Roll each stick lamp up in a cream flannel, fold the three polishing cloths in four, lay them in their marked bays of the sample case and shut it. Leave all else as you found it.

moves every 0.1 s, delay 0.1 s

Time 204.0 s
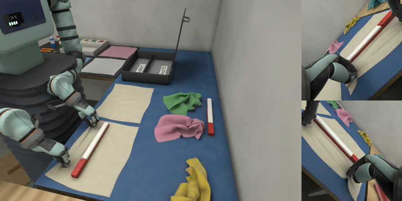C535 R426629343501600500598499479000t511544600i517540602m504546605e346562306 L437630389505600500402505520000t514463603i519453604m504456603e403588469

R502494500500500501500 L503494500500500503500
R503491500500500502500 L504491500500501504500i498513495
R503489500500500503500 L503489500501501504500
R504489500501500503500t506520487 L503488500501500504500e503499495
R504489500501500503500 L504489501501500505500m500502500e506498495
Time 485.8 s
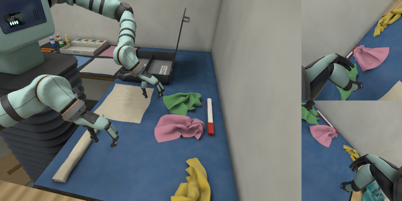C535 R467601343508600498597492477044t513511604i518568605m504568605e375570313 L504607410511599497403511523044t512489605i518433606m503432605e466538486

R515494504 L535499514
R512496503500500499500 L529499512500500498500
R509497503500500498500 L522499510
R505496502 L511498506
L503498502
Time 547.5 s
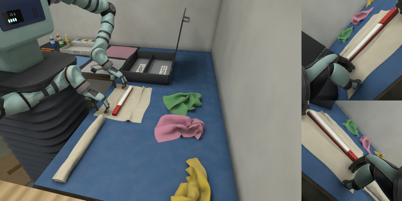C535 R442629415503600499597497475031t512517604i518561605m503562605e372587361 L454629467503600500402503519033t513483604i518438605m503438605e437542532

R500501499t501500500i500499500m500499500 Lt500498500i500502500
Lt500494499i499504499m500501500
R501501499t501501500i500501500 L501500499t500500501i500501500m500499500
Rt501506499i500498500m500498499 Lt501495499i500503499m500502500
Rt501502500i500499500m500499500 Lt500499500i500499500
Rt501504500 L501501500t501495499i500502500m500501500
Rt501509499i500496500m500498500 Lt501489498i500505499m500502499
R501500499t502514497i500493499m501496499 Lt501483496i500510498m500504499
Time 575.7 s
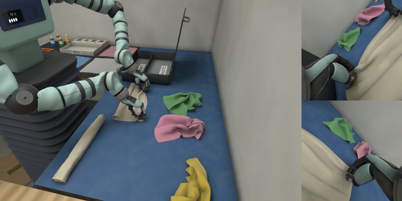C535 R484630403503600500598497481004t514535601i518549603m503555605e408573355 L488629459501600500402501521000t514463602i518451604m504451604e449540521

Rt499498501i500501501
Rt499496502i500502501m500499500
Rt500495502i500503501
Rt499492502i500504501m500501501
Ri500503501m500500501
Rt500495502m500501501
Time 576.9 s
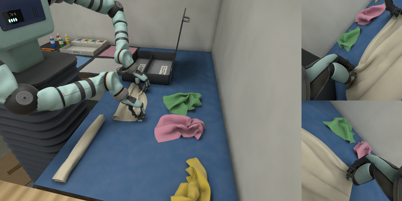C535 R484630403502600500598498481001t513536602i518547603m503552604e408573355 L488629459501600500402501521000t514463602i518451604m504451604e449540521

R499499500
hold
Ri499496499
Rm500499500
hold
R499500499t501506498i500495499m500498500
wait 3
R498497499500501499500t501507497 L500496499500500499500
R498493499499501498500m500498499 L500493499499500497500
R499491499499501497500i499495498 L500492499499500496500m500502499
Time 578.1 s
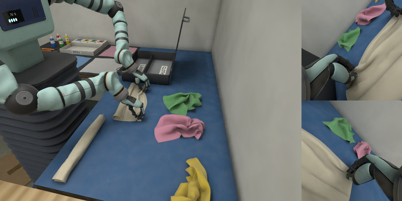C535 R484629403503600500598497480000t513536602i518547604m503549604e407573355 L488629459501600500402502521000t514463602i518451604m504451604e449539521

R500492499500501497500t501507498 L501492499499500496500
R502494499500501497500 L504494498499500496500
R504496498 L507497498500500497500
R508497497499500498500i500494498 L511498497500500498500
R511497496499500497500m500499500 L514498495499500498500
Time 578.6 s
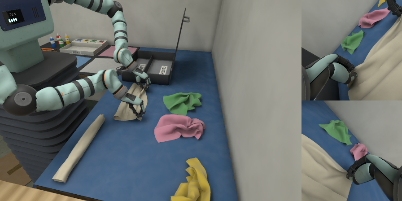C535 R485626403508600499597492479000t513537602i517547604m503548603e407574355 L490627459508600498403508521000t514463602i518451604m504451604e448540522

R513497496 L516498495499500498500
R514497495500500498500t501507497 L517497496500500498500
R513497495500500498500 L516497495500500498500e507499491
R512497496500500498500 L515498495500500498500e507499491
R510497496500500498500 L513498496500500498500e505500493
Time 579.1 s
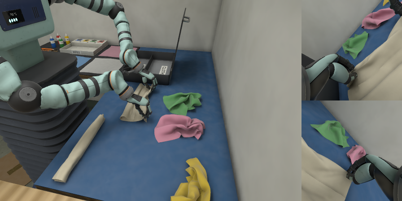C535 R493626401511599498597488479000t513537602i517547605m503547603e411571356 L499626456511599497403512521000t514463602i518451604m504451604e451540518

R508498497 L510498497
R504498498 L505498498500500499500
R500498499500500499500
hold
hold
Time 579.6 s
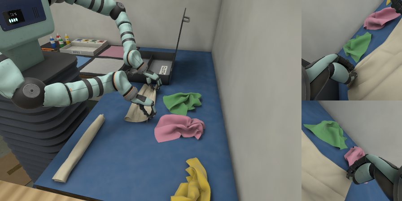C535 R497625400513599497597486479000t513537602i517547605m503547603e414569357 L504626455513599497403514521000t514463602i518451604m504451604e453540516

hold
R496493500499500499500 L497495500500500499500
R494487501499500498500 L495491500499500497500
R491484501499500497500 L494489501499500496500
R490482501499500497500e495503492 L494489501499500496500
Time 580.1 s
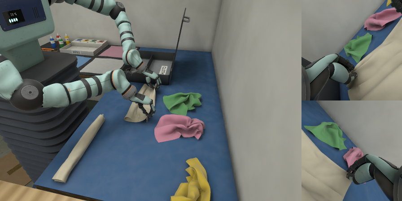C535 R496623400515599497597485479000t513537602i517547605m503547603e412570356 L504625456515599497403516521000t514463602i518451604m504451604e452540517

R489483501500500497500 L493489501499500496500
R488484502499500497500 L492489501499500496500
R486487503499500497500 L491489502499500495500
R484489503499500497500 L488490503499500495500
R482489504499500497500 L486491503499500495500
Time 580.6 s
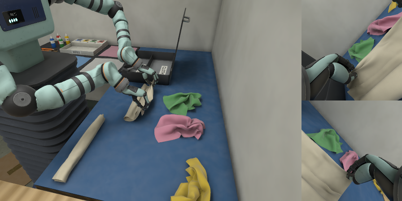C535 R490615402521598495596479480000t513537602i517547605m503547603e408573353 L500619457523597495405524520000t514463602i518451604m504451604e448540522

R480491505499500497500 L484492504499500496500e493499508
R479494504500500497500 L484493504499500496500
R480496504500500497500i500493498 L484495503499500495500
R480499504499500497500e489506499 L485498503499500495500
R480503505499500497500e489505499 L485501503499500495500
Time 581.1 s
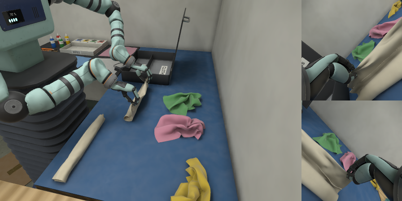C535 R480611404526596494594473480000t513538602i518547605m503547603e400577352 L492616459532595493407532520000t514463602i518451604m504451604e443540527

R480508505499500497500m500499500e488506500 L486504503499500495500
R481511504499500497500i499493497 L486506502499500496500
R482513503500500497500 L487506502499500496500
R484514503500500497500t501508497 L488507502500500496500
R486516503499500498500 L488509503500500496500
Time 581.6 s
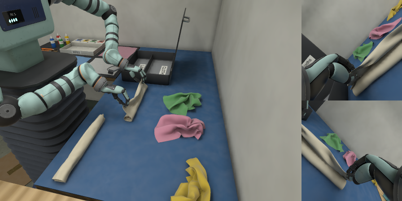C535 R470616407532594493592467480000t512537602i518547605m503547604e393581351 L485618460539591491410540519000t514463602i518451604m504451604e437545529

R489517502499500498500 L489510502499500496500
R491516502500500498500 L491510501499500496500
R492514501500500498500 L493509501499500497500
R495508500 L495504500
Re502499499
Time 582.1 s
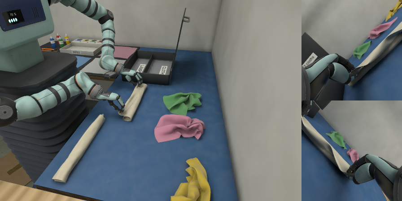C535 R465625408536593492591463481000t512538602i518547605m503547604e389582352 L481624462546588490413547518000t514463602i518451604m504451604e433551529

hold
R499498499
hold
hold
hold
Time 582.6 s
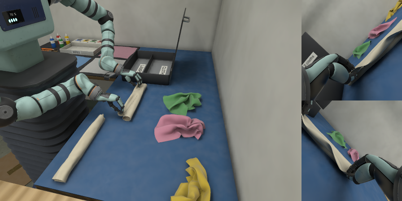C535 R464626408536593492591463481000t512538602i518547605m503547604e389582352 L481625462546588490414547518000t514463602i518451604m504451604e432551529

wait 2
R499500500501500501500 L498500500501500502500
R498501500501500503500 L497502500502500504500e505496499
R498501499501500505500 L497502500502500506500
R498501499502500506500t502507497 L497502500502500507500
R498500500502500507500t501504499i500495498 L496501500503500509500t500495499i499505499m500501500
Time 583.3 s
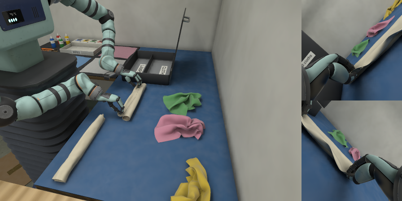C535 R464627408532595493592467480000t512538602i518547605m503547604e389582352 L480626462541591491411541519000t514463602i518451604m504451604e434550528

R498499500502500508500t501496501i500500499m500502501 L496500500503500510500t500496499
R497499500502500509500t500489502i500505500m500506501 L496499500502500511500t500499500i499503499m500499500
R496499500502500510500i500504501m500504501 L497499500502500512500t500506501i500499500m500498500
R496498501502500510500t500486501i500509501m500508501 L496499500503500513500t499514502i500493501m500492501
R496498501502500510500t500495501i500503501m500502501e503499503 L496498499503500513500t499510502i501497501m500497501e514486497
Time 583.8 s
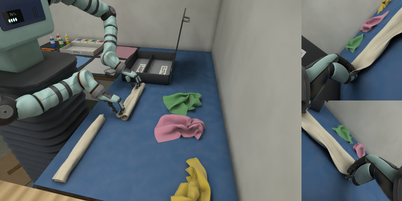C535 R462628409516599497596484479008t513530604i518550605m503551605e389582353 L478627463522597495405523521001t513464603i517451605m503451604e438546529

R495498502503500511500t500494500i500505500m500505500e504499504 L495498499503500513500t499511501i500493500m500492501e515486496
R494498503503500512500t500498500i500502500m500502500 L493499499503500514500t500504500i500498500m500496501
R494498503502500510500t500497500i500503500m500503500 L492499498503500512500t500505500i500496500m500493501
R494498504502500507500 L493498498502500509500t500502500i500499500
R495494503501500504500t500498500i500502500m500502500 L494495498501500505500t500503500i500498500m500495500
